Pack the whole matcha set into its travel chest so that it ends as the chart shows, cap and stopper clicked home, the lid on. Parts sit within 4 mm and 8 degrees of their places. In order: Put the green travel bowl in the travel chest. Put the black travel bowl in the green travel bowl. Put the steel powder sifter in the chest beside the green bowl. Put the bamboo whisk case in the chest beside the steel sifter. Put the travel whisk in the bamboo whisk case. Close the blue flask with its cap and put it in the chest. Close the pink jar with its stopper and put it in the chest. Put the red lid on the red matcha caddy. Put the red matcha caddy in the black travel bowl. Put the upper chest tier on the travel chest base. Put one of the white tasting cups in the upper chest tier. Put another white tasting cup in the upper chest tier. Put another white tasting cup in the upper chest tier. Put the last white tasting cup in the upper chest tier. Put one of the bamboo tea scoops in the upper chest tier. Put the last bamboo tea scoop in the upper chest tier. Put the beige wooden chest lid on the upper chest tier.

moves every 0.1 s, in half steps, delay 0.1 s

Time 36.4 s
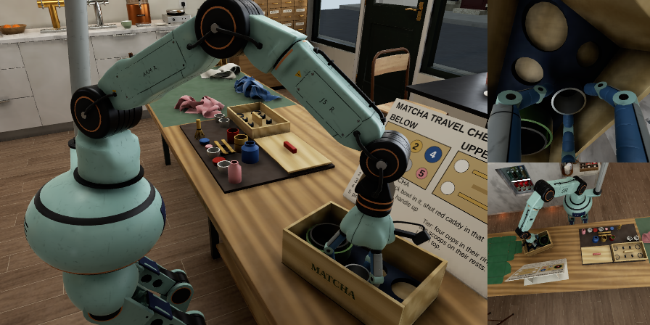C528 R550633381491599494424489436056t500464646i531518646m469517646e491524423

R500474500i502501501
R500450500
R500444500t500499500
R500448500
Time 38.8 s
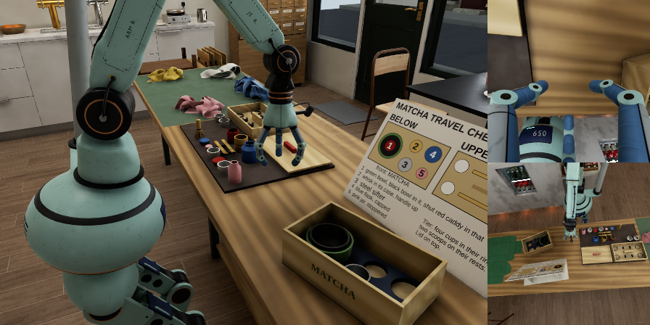C528 R516613473501599488501488401073t500456647i538522647m461522647e457488466

R458504624502466502500
R460504623502466502500
R460504623502466502500
R460504623504468501500
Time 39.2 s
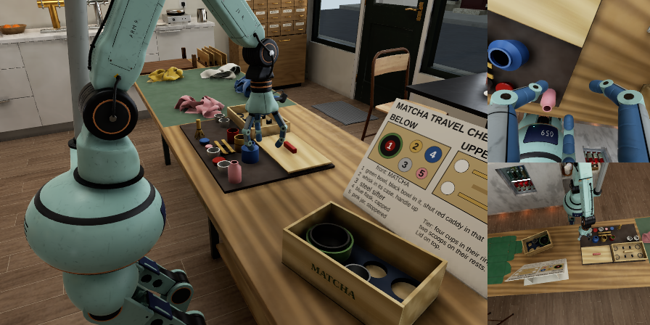C528 R505614504503599489530488405073t500456647i538522647m461522647e454488475

R458506626504468501500
R460508625502466502500
R460512625502466500500
R462520615502470500500
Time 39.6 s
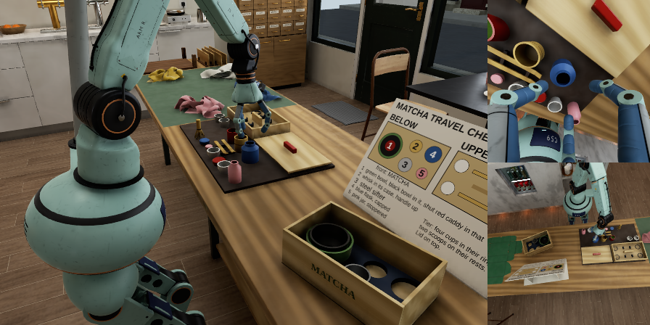C528 R496616531506599491553489416073t500456647i538522647m461522647e454492486

R468528600502474502500
R479538565502482502500
R491542530
R500526510502498500500
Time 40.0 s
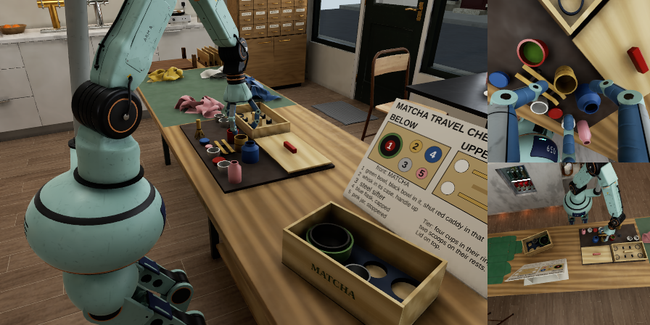C528 R492623543506599491562489422073t500456647i538522647m461522647e456498496

hold
hold
R500500500
R500504500t500506500i495497500m505497500
R500516500t500512500i490494500m510494500
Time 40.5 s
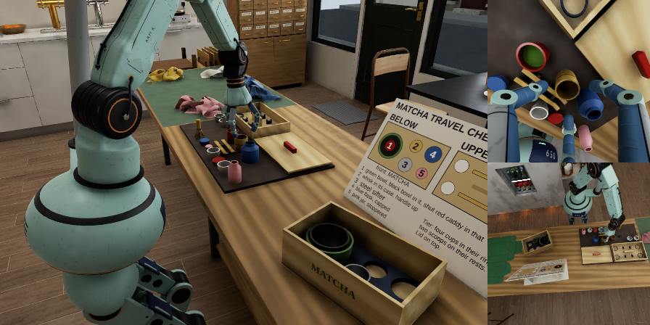C528 R492624543507599492562490422072t500456647i538522647m462522647e456498497

R500530502t500512500i490494500m510494500
R500534502t500511500i489494500m511494500
R500532500t500504499i495497499m505497499
R500518500t500511497i486492495m514492495
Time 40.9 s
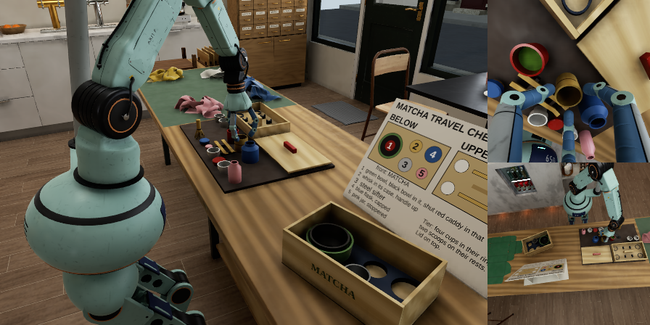C528 R492630543507599492562489422046t500470647i527515647m473515647e458502500

R500506500t500503499i496498499m504498499
Rt500510497i487493495m513493495
Rt500518493i478487489m523487489
Rt500522491i473485486m527484486
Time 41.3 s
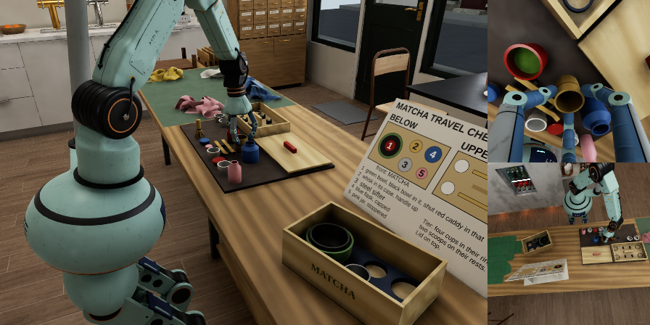C528 R492631543507599492562490422041t500472646i525514646m475514646e459502500

R500498500t500520492i475486487m525485487
R500484500t500519492i476486488m524486488
R500468500t500518493i477487489m523487489
R500456500t500517493m522487489
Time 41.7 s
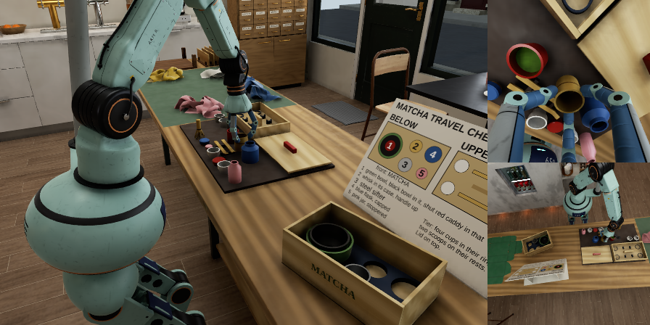C528 R492628543507599492562490422040t500472646i525514646m475514646e457500499

R500448500i478488490m521488490
R500454500i479489490
R500466500t500516494i479489491
R500484500
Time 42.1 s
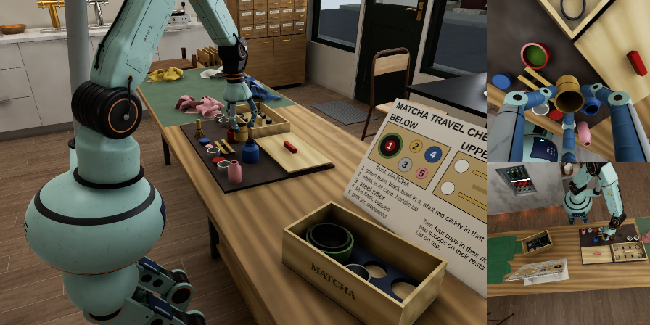C528 R492618543507599492562490422040t500472646i525514646m475514646e454496494

R500496500
hold
hold
R502476500t500515494i480489491m520488491
R504454491500498500500
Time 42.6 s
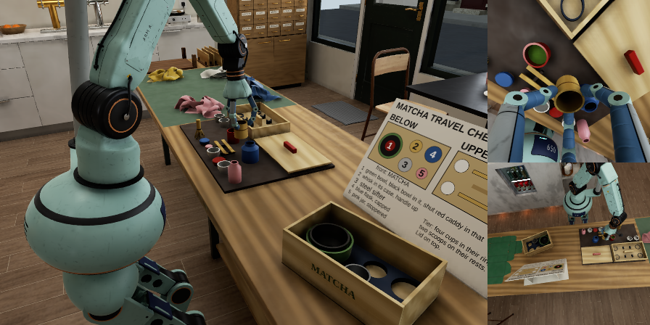C528 R492616543507599492562490422041t500472646i525514646m475514646e453495493

R519452458500488500500
R535460422500476502500
R547472400500470502500
R551482391498468500500
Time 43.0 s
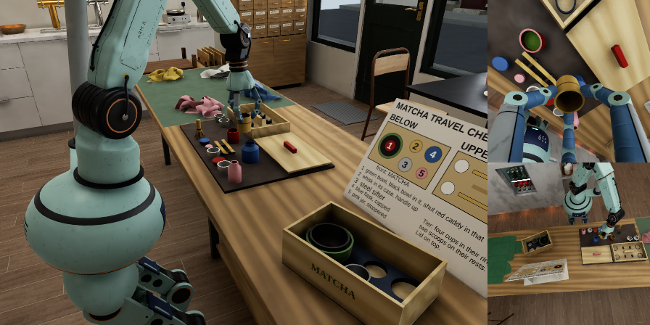C528 R499607528507600494573491432041t500472646i525514646m475514646e450489482

R552490387498468500500
R552494387500468500500
R554494384500466500500
R552494385498466498500
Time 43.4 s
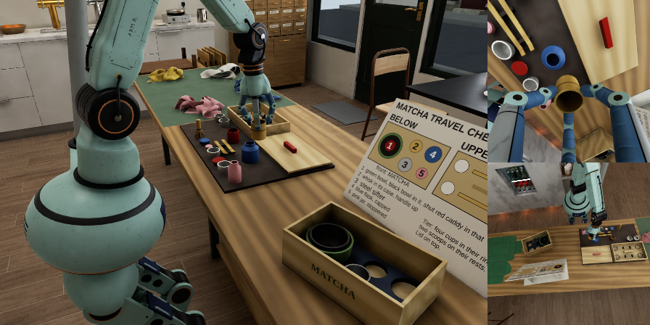C528 R509605506508600496586491450041t500472646i525514646m475514646e449486471

R552496387498466498500
R552496387498466500500
R554496386498466500500
R554496386498466498500
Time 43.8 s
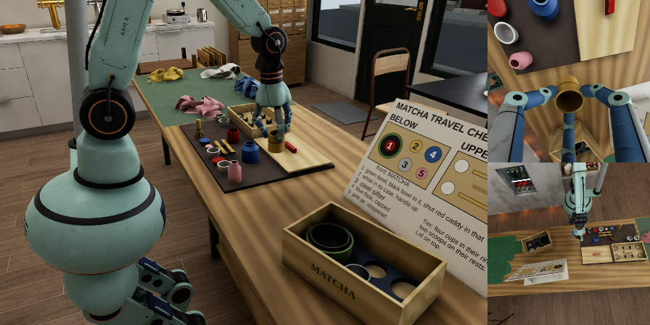C528 R521604481509600499596491474041t500472646i525514646m475514646e452485464

R554496384498466498500
R554496384498468500500
R554496384498468500500
R554496386498466498500
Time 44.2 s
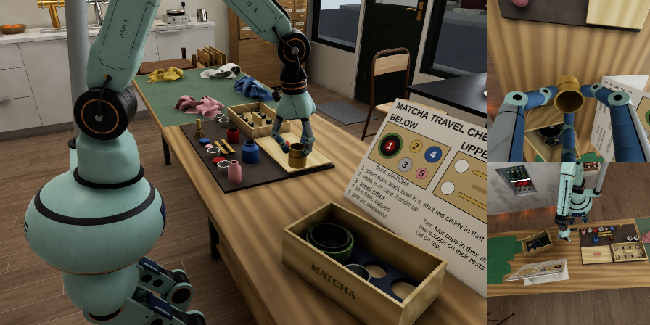C528 R533603456509600501600491499041t500472646i525514646m475514646e459488458

R556496386498466498500
R554496386498466500500
R554496386498466500500
R554498384498466500500
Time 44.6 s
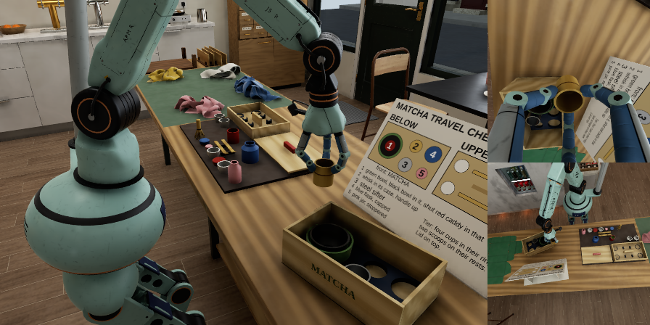C528 R545602431509600503596491526041t500472646i525514646m475514646e470495448

R554498386500468498500
R554500386500468498500
R553510389498468500500
R548524398498470498500
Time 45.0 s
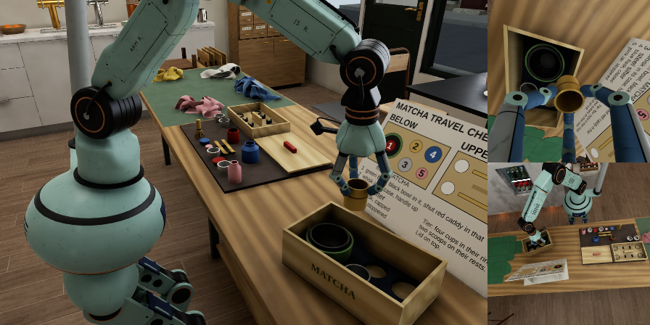C528 R557601406508600505587491549041t500472646i525514646m475514646e481507434

R532550431500480498500
R514572467500490498500
R505584493
R502584500
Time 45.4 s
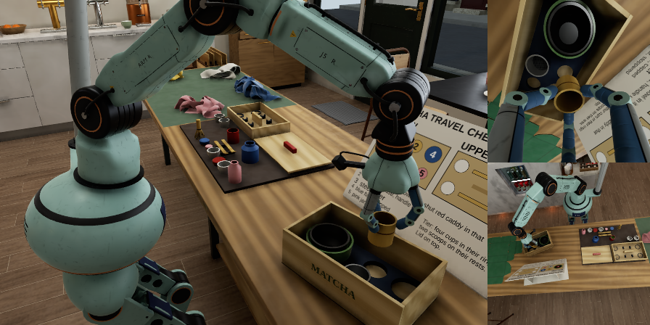C528 R563614393507600506579490560041t500472646i525514646m475514646e489518426

R500568502
R498550502
R498526500
R500508500
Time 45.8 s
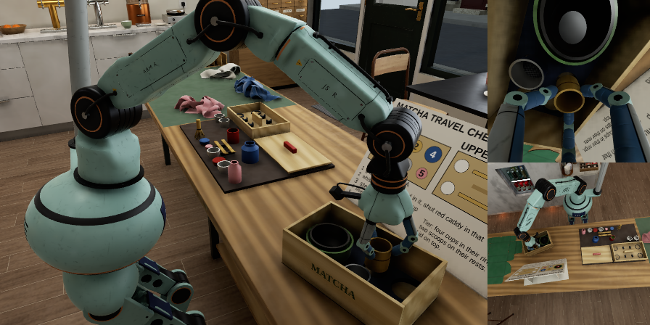C528 R563627393507600506579490560041t500472646i525514646m475514646e491523425

hold
hold
R500508500
R502516500
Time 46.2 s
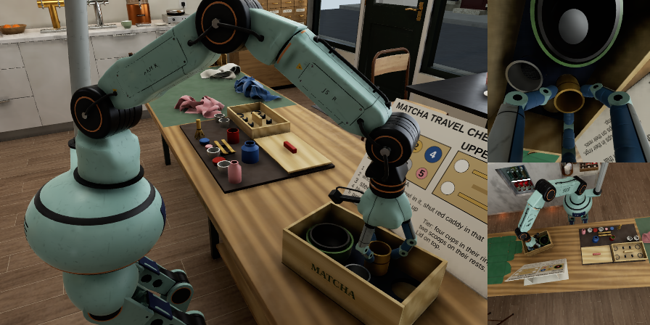C528 R563628393508600506580490560041t500472646i525514646m475514646e492523425

R502520500
R500518500
hold
R500504500
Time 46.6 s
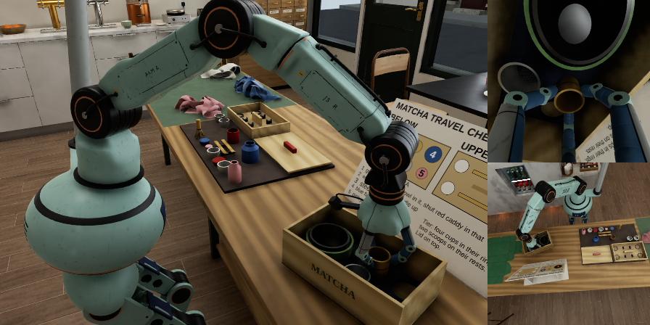C528 R564632393508600506580490560041t500472646i525514646m475514646e493525425

hold
R500500500
Rt500512496i484492494m515491494
Rt500504499i494497499m505497499
Rt500499500i501500500m499500500
Rt500497500i503501500m497501500
Rt500496500i504502500m496502500
hold
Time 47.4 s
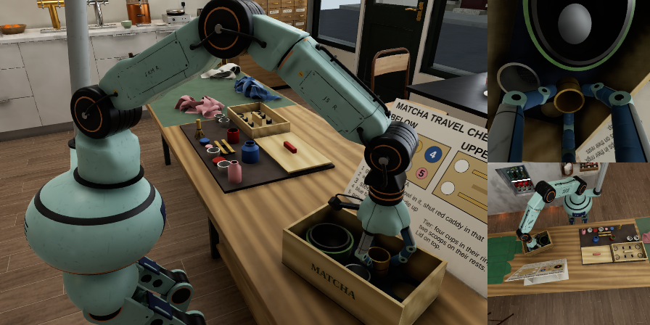C528 R564632393508600506580490560048t500468646i528516646m472516646e493525425

Rt500497500
Rt500498500i501501500m499501500
R500496500t500498500i501501500m499501500
R500476500i501501500
R500456500
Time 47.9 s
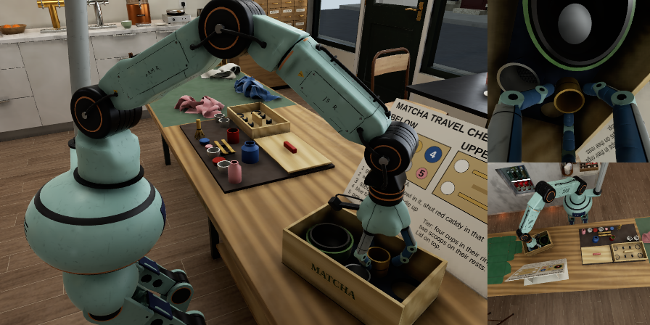C528 R564631393508600506580490560053t500466646i530517646m470517646e492524425

R500448500t500499500
R500454500
R500474500
hold
